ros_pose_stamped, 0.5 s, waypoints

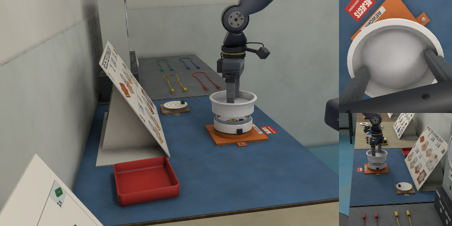R 407 -210 932, 0 0 -100, 70 71 0, 89. Base. Camera 961 538 1225, -40 -85 -34, -90 44 -5
pose: {position: {x: 0.4072, y: -0.2097, z: 0.9316}, orientation: {x: 0.378, y: 0.926, z: 0.000, w: 0.002}}
gripper: {position: 0.0887}
base: {forward: 0.0000, left: 0.0000, turn_left: 0.000}

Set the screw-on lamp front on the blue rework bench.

pose: {position: {x: 0.4128, y: -0.2039, z: 0.9333}, orientation: {x: 0.405, y: 0.914, z: 0.000, w: 0.002}}
gripper: {position: 0.0922}
base: {forward: 0.0001, left: 0.0000, turn_left: 0.000}
